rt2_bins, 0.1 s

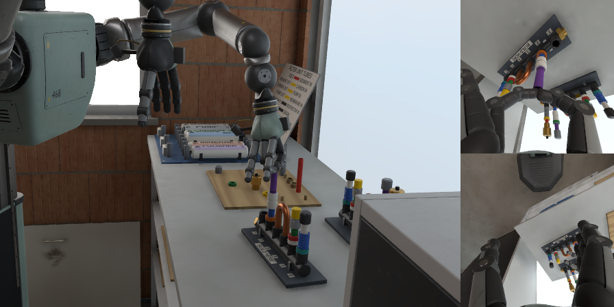R 359 -66 361, 0 0 -100, 0 100 0, 126, tips 0 -75 145, 23 74 147, 0 74 147, -23 74 147. L 588 149 189, 23 -12 -97, 29 95 -5, 0, tips 0 8 126, 23 -100 131, 0 -6 129, -23 -99 132. Base. Camera 711 -1074 573, -18 95 -27, 98 20 4

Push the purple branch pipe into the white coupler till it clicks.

0 128 128 128 128 128 128 0 128 128 128 128 128 128 128 128 128 128 128 128 127 128 128 128 128 128 255 128 121 124 128 130 129 128 138 119 128 129 129 128 128 128
